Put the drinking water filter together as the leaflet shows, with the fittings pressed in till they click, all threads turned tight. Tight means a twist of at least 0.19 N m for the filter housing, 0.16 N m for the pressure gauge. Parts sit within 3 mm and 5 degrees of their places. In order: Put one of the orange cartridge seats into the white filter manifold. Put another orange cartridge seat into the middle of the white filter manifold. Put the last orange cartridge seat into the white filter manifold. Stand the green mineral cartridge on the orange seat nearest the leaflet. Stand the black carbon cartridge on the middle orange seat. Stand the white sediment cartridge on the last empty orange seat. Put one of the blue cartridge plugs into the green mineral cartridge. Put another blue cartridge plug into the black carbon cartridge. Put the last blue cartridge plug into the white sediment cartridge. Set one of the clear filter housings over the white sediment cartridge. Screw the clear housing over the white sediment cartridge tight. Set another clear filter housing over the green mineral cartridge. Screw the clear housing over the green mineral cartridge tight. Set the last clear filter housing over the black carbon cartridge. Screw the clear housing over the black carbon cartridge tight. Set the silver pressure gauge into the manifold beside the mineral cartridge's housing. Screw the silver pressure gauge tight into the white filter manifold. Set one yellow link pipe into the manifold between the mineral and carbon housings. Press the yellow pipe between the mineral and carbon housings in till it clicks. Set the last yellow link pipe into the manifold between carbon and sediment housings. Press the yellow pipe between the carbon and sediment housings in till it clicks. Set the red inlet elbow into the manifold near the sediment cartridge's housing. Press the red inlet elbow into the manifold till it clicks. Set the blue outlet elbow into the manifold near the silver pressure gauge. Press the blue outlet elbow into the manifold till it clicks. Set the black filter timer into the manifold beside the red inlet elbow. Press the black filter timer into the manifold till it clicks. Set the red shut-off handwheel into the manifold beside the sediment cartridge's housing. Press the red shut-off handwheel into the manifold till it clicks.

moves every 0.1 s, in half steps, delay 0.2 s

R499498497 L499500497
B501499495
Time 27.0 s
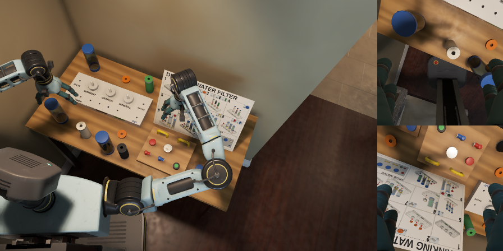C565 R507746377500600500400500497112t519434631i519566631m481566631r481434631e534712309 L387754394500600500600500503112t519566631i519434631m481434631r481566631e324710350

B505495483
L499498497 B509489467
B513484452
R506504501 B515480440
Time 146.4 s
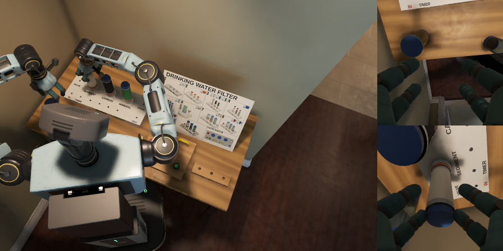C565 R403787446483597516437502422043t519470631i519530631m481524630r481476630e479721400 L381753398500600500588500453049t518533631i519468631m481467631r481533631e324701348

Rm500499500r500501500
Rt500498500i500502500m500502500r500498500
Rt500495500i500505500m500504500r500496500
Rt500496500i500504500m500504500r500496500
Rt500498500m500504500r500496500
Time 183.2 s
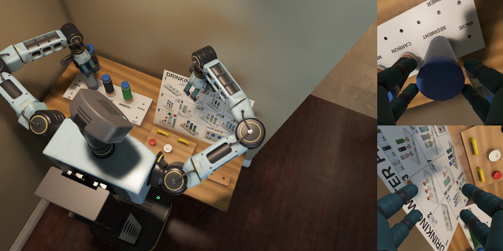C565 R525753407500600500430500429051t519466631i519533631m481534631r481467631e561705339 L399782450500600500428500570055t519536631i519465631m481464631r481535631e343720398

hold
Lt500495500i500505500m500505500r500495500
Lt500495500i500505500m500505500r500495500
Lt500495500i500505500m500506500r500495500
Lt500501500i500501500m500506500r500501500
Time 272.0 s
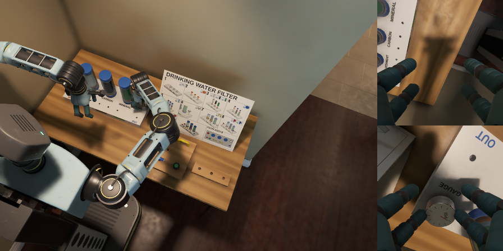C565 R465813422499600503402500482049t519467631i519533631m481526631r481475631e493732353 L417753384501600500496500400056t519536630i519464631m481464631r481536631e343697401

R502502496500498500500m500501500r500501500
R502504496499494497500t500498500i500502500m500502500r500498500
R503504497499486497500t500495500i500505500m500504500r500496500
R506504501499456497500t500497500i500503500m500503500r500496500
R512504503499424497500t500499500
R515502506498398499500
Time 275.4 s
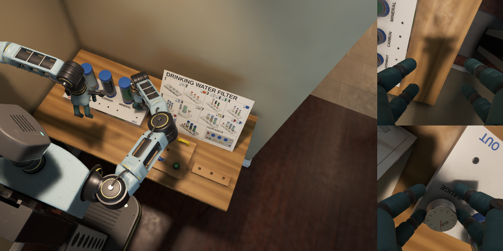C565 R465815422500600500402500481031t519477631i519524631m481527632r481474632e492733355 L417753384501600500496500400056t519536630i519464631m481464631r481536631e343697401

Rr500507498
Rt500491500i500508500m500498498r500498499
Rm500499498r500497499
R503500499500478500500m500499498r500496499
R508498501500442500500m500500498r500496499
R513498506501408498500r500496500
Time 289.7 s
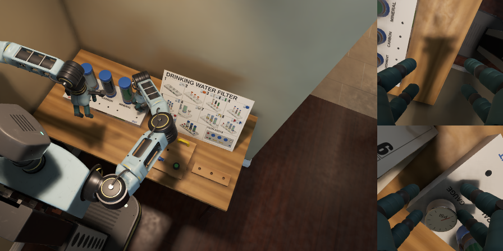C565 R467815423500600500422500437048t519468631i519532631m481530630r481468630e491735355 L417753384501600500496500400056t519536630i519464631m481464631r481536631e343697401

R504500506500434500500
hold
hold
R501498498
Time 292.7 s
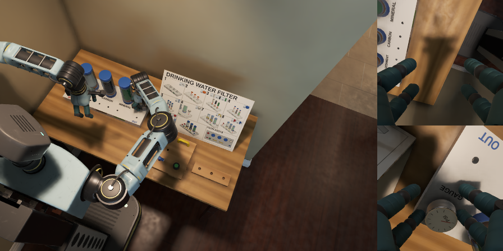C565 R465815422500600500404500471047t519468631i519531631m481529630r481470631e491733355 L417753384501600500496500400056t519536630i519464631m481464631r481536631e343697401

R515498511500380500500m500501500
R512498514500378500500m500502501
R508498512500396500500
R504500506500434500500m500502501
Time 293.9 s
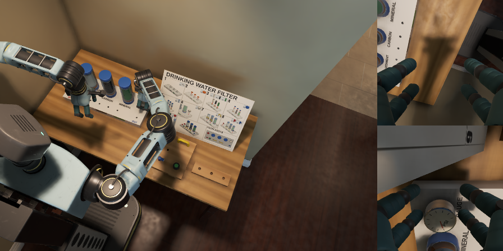C565 R469815425500600500466500406040t519472631i519528631m481529631r481472631e490736355 L417753384501600500496500400056t519536630i519464631m481464631r481536631e343697401

R498498495500512500500t500501500i500499500m500499500r500501500
R496498494500526500500t500509497i500486496m500485496r500515496
R496498489500554500500t500519493i500471488m500469488r500531488
R493498486500580500500t500526489i500461480m500459479r500542479
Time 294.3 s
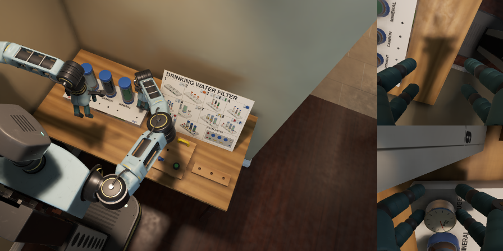C565 R468815425500600500461500408032t519476630i519524630m481527631r481473631e490735355 L417753384501600500496500400056t519536630i519464631m481464631r481536631e343697401

R489498484502600501500t500515494i500476488m500464483r500537483
R487498486502608501500t500486506i500520508m500498500r500502500
R484498487500612500500t500485506i500523509m500497500
R484498491500608500500i500520508m500496501
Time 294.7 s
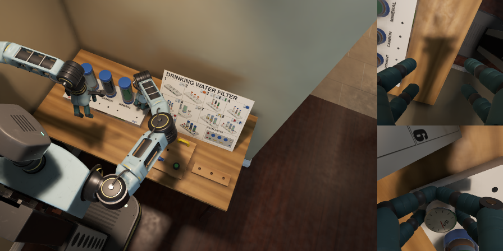C565 R467815423500600500423500437000t519489626i519503623m481526631r481475631e492735354 L417753384501600500496500400056t519536630i519464631m481464631r481536631e343697401

R487500494500578500500r500504500
R493500497500544500500i500504501m500493500r500505500e495496502
Re494498504
Rm500492498r500506499
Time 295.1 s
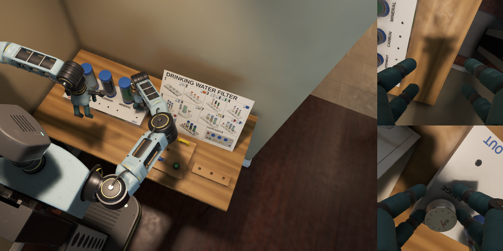C565 R465815422500600500402500479030t519477631i519523631m481527632r481474632e491734355 L417753384501600500496500400056t519536630i519464631m481464631r481536631e343697401

Rm500491498
Rr500507499
Rt500491500i500509500m500500498r500498499
R501500498m500501498r500496499
R504500500500478500500t500493500m500501498r500496499
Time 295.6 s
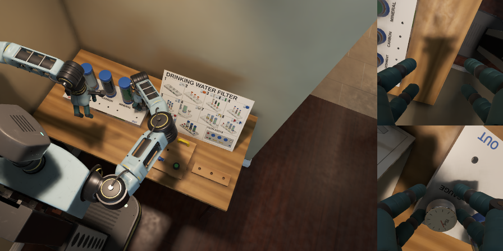C565 R465815422500600500402500482034t519475631i519525631m481528632r481474632e491733355 L417753384501600500496500400056t519536630i519464631m481464631r481536631e343697401

R508498501500442500500m500501499r500496499
R514498504500408500500r500497500
R515498506500388500500m500501500
R513498510500380500500m500502500
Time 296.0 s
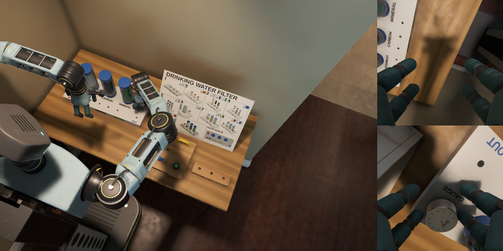C565 R466816423500600500413500451048t519468631i519532631m481530630r481469631e491734355 L417753384501600500496500400056t519536630i519464631m481464631r481536631e343697401

R512498512500378500500m500502501
R509500510500398500500
R506500507500434500500
hold
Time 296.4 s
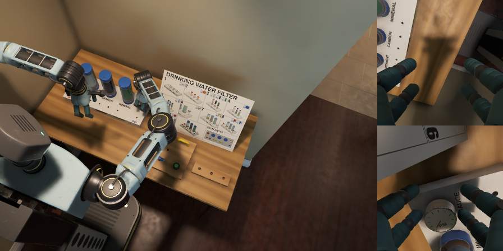C565 R468816425499600500458499409048t519468631i519532631m481532631r481468631e490736355 L417753384501600500496500400056t519536630i519464631m481464631r481536631e343697401

hold
hold
hold
Rt500505500i500495500m500495500r500505500
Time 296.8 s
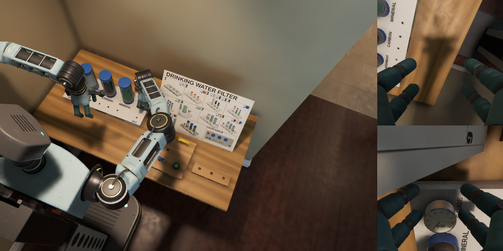C565 R469816425499600500466499406048t519468631i519532631m481532631r481468631e490736355 L417753384501600500496500400056t519536630i519464631m481464631r481536631e343697401

hold
Rt500505500i500495500m500495500r500505500
R499498497t500505500i500495500m500495500r500505500
R498498495501510498500i500494499m500494499r500506499
R496498494501524498500t500513496i500479493m500477493r500522493
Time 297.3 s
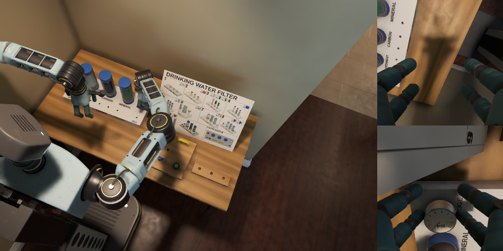C565 R469816425499600500466500406038t519473631i519528631m481528631r481472631e490736355 L417753384501600500496500400056t519536630i519464631m481464631r481536631e343697401

R495498491500554500500t500522491i500465484m500463483r500537483
R492498488500580500500m500463482r500537482
R488498486502600501500t500491504i500514505m500498500r500503500
R487498486502608501500m500497500e505488498
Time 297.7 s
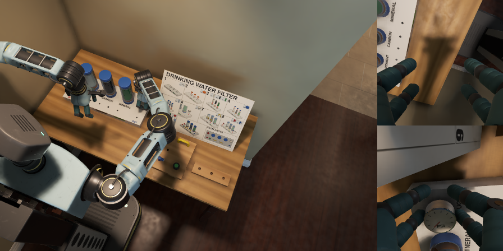C565 R468816424500600500450500413000t519490626i519504623m481525631r481475631e491736355 L418753384501600500496500400056t519536630i519464631m481464631r481536631e343697401

R483498488502612501500t500487505
R484498491500608500500m500495499r500505500
R487498494500578500500m500493499
R493498495500544500500r500506500
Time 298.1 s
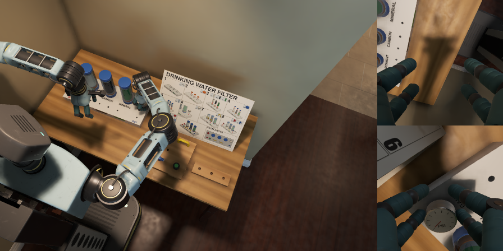C565 R466816422500600501410500456027t519477631i519521630m481528632r481474631e491734355 L417753384501600500496500400056t519536630i519464631m481464631r481536631e343697401

R497498497500518500500m500492499r500506499
Rm500491498
Rm500490498r500506498
Rm500489498r500507498
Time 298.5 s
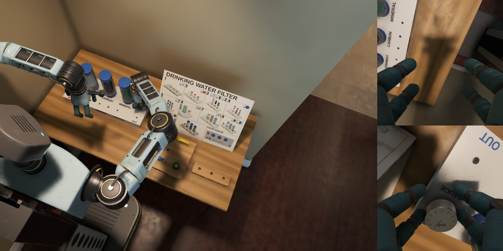C565 R465815422500600500402500482031t519476631i519523631m481528632r481474632e491733355 L417753384501600500496500400056t519536630i519464631m481464631r481536631e343697401

Rt500491500i500509500m500498498r500498498
R501500498500498500500m500499498r500496499
R504500500500478500500t500493500m500500498r500496499
R508498501500442500500m500500499r500496500
R513498506500408500500m500500499r500497500
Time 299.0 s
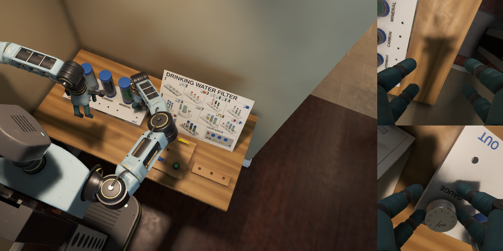C565 R465816422500600500402500481044t519469631i519530631m481529631r481472631e491733355 L417753384501600500496500400056t519536630i519464631m481464631r481536631e343697401

R515498506500388500500m500501500
R515500511500380500500
R512498512500378500500m500502500
R509498510500398500500m500502501
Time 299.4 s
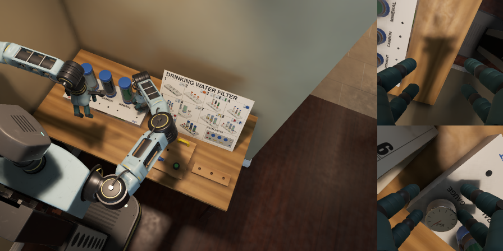C565 R467816423500600500422500437048t519468631i519532631m481529630r481469631e491735355 L417753384501600500496500400056t519536630i519464631m481464631r481536631e343697401

R504498506500434500500m500502501
hold
hold
hold
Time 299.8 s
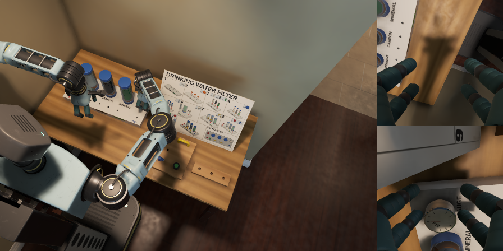C565 R468815425499600500464499407048t519468631i519532631m481532631r481469631e490736355 L417753384501600500496500400056t519536630i519464631m481464631r481536631e343697401

hold
Rt500505500i500495500m500495500r500504500
hold
Rt500505500m500495500r500505500
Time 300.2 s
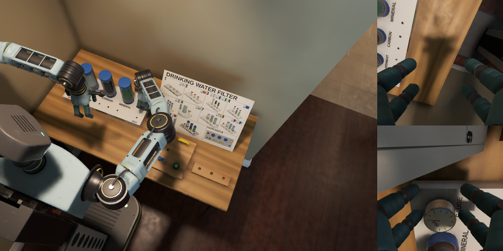C565 R468815425499600500466500406046t519469631i519531631m481531631r481469631e490736355 L417753384501600500496500400056t519536630i519464631m481464631r481536631e343697401

Rt500505500i500495500m500495500r500504500
R500500496500510500500i500495500r500501500
R499500493500524500500t500507498i500488497m500488497r500512497
R496500489500554500500t500515494i500476491m500474490r500526491
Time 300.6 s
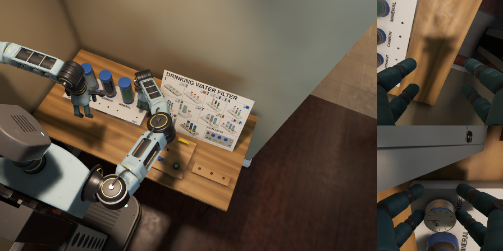C565 R468816425499600500463500407032t519476631i519525631m481527631r481472631e490736355 L417753384501600500496500400056t519536630i519464631m481464631r481536631e343697401

R492498488500582500500t500519492i500472487m500467486r500533487
R488498486500600500500t500495502i500507503m500498500r500503501
R487498486500608500500r500503501
R485498489500612500500i500519507m500497500
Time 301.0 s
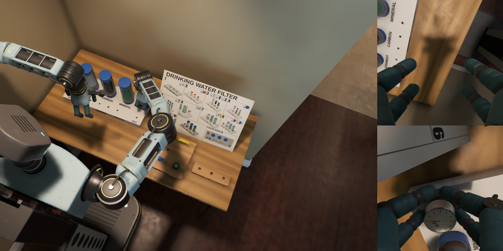C565 R467816423499600500428500431008t519485628i519509626m481527631r481474631e491735355 L417753384501600500496500400056t519536630i519464631m481464631r481536631e343697401

R484500491500608500500m500495500r500505500e494490504
R488500493500578500500m500494499
R493500497500544500500m500493499r500505499
R497500497m500492499r500506499
